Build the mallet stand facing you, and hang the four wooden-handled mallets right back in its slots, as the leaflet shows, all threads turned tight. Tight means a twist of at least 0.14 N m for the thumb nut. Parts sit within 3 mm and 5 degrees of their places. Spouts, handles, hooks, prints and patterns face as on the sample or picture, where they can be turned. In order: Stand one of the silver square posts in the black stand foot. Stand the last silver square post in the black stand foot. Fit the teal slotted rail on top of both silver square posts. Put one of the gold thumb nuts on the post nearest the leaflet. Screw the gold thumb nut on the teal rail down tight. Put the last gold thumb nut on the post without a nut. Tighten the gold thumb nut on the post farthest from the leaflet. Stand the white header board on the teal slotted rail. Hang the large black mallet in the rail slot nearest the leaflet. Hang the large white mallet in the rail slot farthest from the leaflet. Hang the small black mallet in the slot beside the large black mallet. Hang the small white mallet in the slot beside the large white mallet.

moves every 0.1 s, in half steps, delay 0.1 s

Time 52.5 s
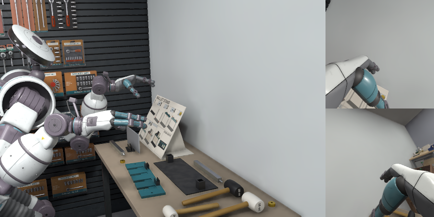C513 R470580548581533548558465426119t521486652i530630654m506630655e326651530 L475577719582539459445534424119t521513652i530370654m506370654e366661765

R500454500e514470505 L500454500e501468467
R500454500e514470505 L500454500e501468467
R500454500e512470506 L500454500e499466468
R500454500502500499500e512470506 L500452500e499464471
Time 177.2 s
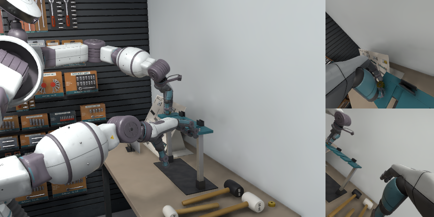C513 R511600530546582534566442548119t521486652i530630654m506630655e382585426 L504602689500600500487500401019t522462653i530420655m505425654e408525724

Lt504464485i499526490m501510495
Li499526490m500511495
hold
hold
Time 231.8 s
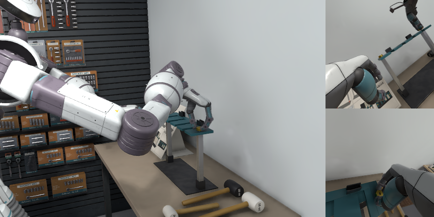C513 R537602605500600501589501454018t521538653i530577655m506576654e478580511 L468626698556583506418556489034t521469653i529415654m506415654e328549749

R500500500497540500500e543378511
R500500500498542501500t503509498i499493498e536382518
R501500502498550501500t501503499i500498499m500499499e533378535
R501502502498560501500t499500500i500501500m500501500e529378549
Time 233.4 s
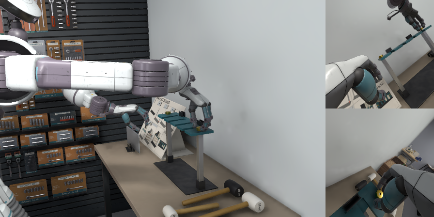C513 R537602605500600499576500434034t521531653i529586655m506585654e489537513 L468625698556583506418556489034t521469653i529415654m506415654e328549749

R498500497503394500500e479480391
R499498498503390500500
R499500498503390500500e466490391
R499500498504392502500
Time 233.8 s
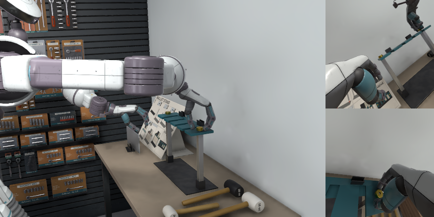C513 R537602605500600498600500502034t521531653i529586655m506585654e484534493 L468625697556583506418556490034t521469653i529415654m506415654e328549749

R500498497504400502500e468494417
R499500496504408502500
R500498497506416501500
R502496499506424501500e485496469
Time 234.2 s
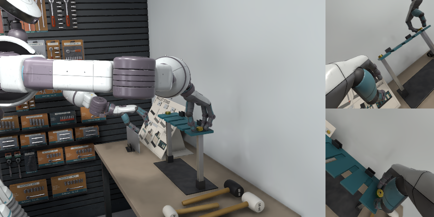C513 R536602605500600498582501557034t521531653i529586655m506585654e480533483 L468626697556583506418556490034t521469653i529415654m506415654e328549749

R502498499504430502500
R504498499502432503500
R503502498502432503500
R503502500503432500500
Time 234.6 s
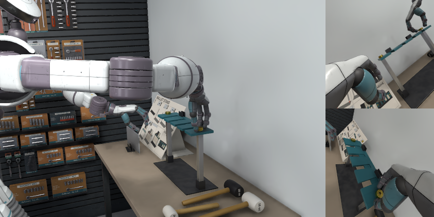C513 R536601604500600499541501591034t521531653i529586655m506585654e478534479 L468625698556583506418556490034t521469653i529415654m506415654e328549749

R503500500503430500500e508548524
R501500502501424502500e512580543
R502500499500416503500e515598564
R502504499500406503500
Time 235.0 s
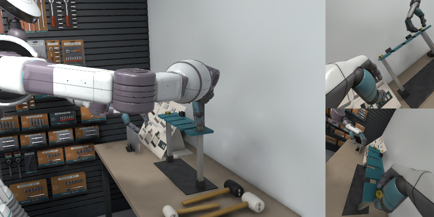C513 R537601604500600500490500600034t521531653i529586655m506585654e480547486 L468625697556583506418556489034t521469653i529415654m506415654e328549749

R503502500500398503500
R502500503500400503500t500503500i500495500m500497500
R500500503498412501500t500506500i500494500m500494500
R500500503498438501500t500509500i500494499m500491500
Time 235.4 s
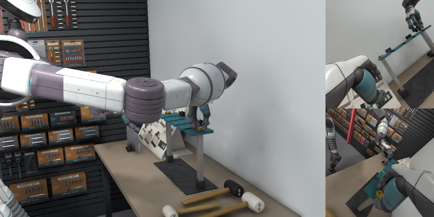C513 R537602604500600501431499573029t522533653i529582655m506583654e486552505 L468626698556583506418556489034t521469653i529415654m506415654e328549749

R500498500498468501500t500504500i500494499m500495500
Rt500498500i500495500m500495500
Rt500502499i500498500m500501500
R500500500497500500500t500508497i500496498m500500499
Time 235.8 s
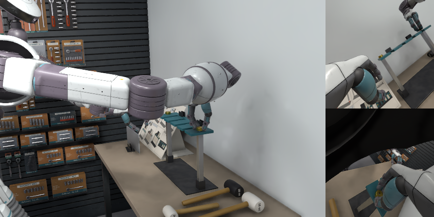C513 R537602604499600501422499562021t522535653i529578655m506576654e487552511 L468625697556583506418556490034t521469653i529415654m506415654e328549749

R500500500497506500500t501514496i500493497m500499498
R500500500497532500500i500492498e494498465
R499500498500562500500i500492498
R497500500500590500500t501511498m500498500e475502399
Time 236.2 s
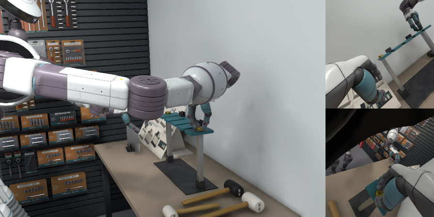C513 R537602604499600499436501577018t521538652i530577654m506576653e486552505 L468626698556583506418556489034t521469653i529415654m506415654e328549749

R497500500502604499500e471474387
R497500500502600499500i500492498e474436395
R497500500503588498500e477424415
R497502500502580499500t503512497i499490497m500496499
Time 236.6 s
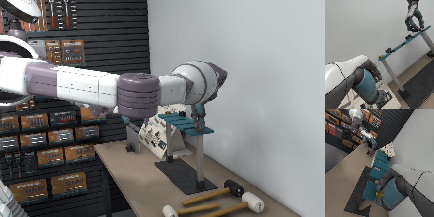C513 R537602604499600499497501600018t520539653i530577654m506577654e481542486 L468625697556583506418556490034t521469653i529415654m506415654e328549749

R498500501502574499500
R498502501502570499500e487470465
R500502500502568499500e492462479
R500502500500568497500
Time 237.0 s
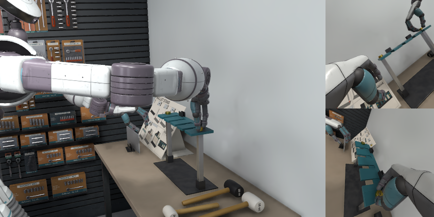C513 R537602604499600500544501590017t521539653i529577654m506576654e478535479 L468626697556583506418556490034t521469653i529415654m506415654e328549749

R500502500499568498500e500476500
R498504501499570498500
R501502502499572498500
R501502502499580498500e515502534
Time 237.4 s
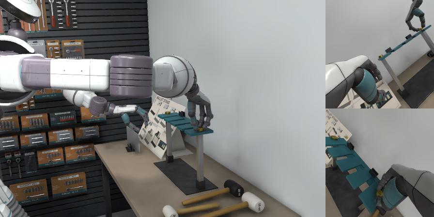C513 R536601605499600500581501559017t521539653i529577654m506576654e479532480 L468625698556583506418556490034t521469653i529415654m506415654e328549749

R501502502498588497500
R500502503498598497500e529500573
R501502502496608498500
R502502503496616498500e536506613
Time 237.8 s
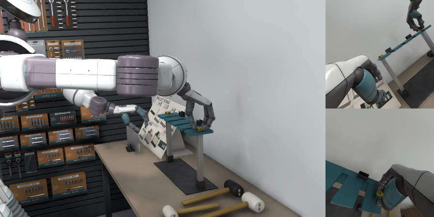C513 R537602605499600502600501507017t521539653i529577654m506576654e482532488 L468625697556583506418556490034t521469653i529415654m506415654e328549749

R502502503494620499500
R502502503494616499500t502507498i500494498m500498499e527506624
R500502503496602501500t500501500i500499500m500499500e521478612
R500500500494576499500t500499500i500501500m500501500e513458588
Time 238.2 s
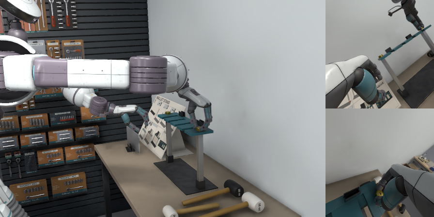C513 R537602605500600502570501428018t521538653i530577654m505576654e489533514 L468625698556583506418556489034t521469653i529415654m506415654e328549749

R499500498494542499500
Rt500499500i500501500m500501500
R499502498i500501500m500501500
R500500500t500496500i500504500m500505500
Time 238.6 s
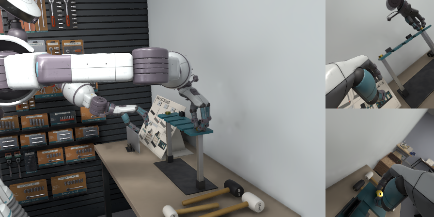C513 R537602605500600500555500417021t521536653i530579655m505577654e490530521 L468625698556583506418556489034t521469653i529415654m506415654e328549749

Rt501493500i500507500m500507500
Ri500505500
Rt501497500m500504500
hold
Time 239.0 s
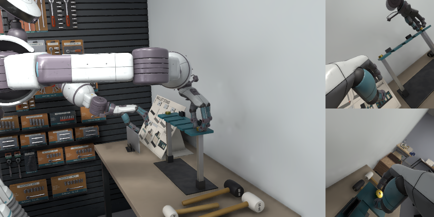C513 R537602605500600499555499417034t521530653i530585655m505584654e490530521 L468625698556583506418556489034t521469653i529415654m506415654e328549749

R500500500500492500500e499482496
R500500500501468502500e497456480
R500498500501438502500
R498500497501414502500e488470420
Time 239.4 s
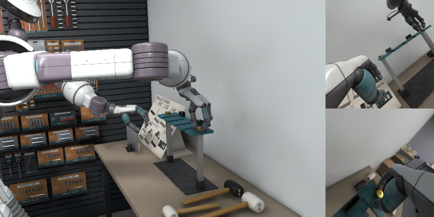C513 R537602606500600499571500430034t522530653i530585655m505585654e490524517 L468626698556583506418556489034t521469653i529415654m506415654e328549749

R496500495501398502500
R498500497503392500500
R498498497503390500500
R498500497504390502500e467506395
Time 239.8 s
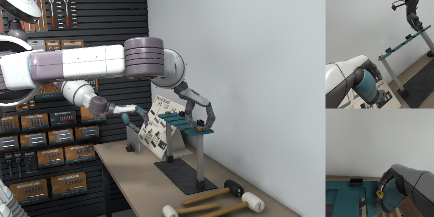C513 R537602605500600499599500484034t522530653i530585655m505585654e487522502 L468625697556583506418556490034t521469653i529415654m506415654e328549749

R498500497504394502500
R500500497504406502500e471502427
R500502497504416502500
R503498498504424502500
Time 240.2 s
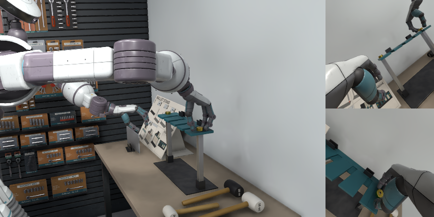C513 R536602605500600498586501551034t522530653i530585655m505585654e481523485 L468625697556583506418556490034t521469653i529415654m506415654e328549749

R502500499504430502500e489502476
R502500499504436502500
R502498499504438502500
R502500499504436502500
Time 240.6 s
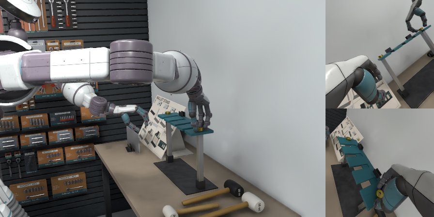C513 R536602604500600499549501587034t522530653i530585655m505585654e479524480 L468625698556583506418556490034t521469653i529415654m506415654e328549749

R503500500501436502500e505560506
R501502502501436502500e507584517
R500504500501430502500e510602530
R502500499501418502500e515602554
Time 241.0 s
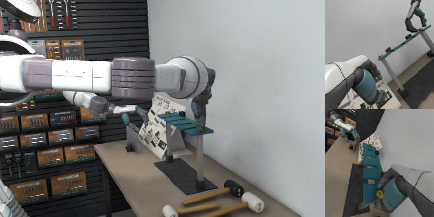C513 R537601604500600500506500600034t522530653i530585655m505585654e480538483 L468625698556583506418556490034t521469653i529415654m506415654e328549749

R502502499500408503500
R503502500500398503500
R502498503500398503500t500503500i500498500m500498500
R500500503500408503500t500506500i500494500m500495500
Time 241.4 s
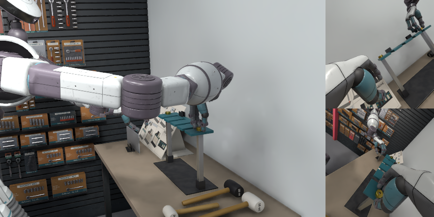C513 R537602604500600501443500582034t522531653i530585655m505585654e485549500 L468625697556583506418556490034t521469653i529415654m506415654e328549749

R500500503498428501500t500509500m500492500
R500500500498458501500t500504500i500495500m500496500
Rt500499500i500495500m500496500
Rt500501500i500499500m500500501
